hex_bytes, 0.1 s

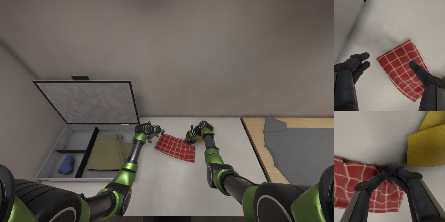R 188 961 429, 0 100 -1, 100 0 0, 0, tips 0 -7 146, 12 5 147, -12 5 147. L -80 873 429, 0 99 11, 87 -6 50, 86, tips 0 52 145, 12 -52 147, -12 -51 147. Base. Head 0 52. Camera 979, 0 79 62, 100 0 0

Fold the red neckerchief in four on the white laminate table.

7F97FF7E7800800800FF1800800800800800800800800800800800800800800800509800800800800800800800800800800800800800800
